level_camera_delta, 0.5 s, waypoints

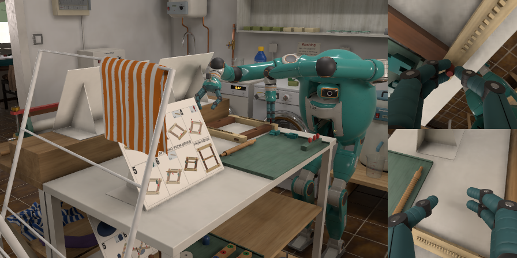R 58 404 1720, -24 71 -66, -94 0 34, 45, tips 0 -31 145, 12 30 146, -12 31 147. L 399 521 1936, 4 99 -9, 18 8 98, 4, tips 0 11 145, 12 -10 146, -12 -11 146. Base. Camera 577, 0 29 96, 100 0 0

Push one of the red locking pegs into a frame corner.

Rt500501500i500499500m500499500 L500507500500500500496t500495497i500504498m500506498 B500500500
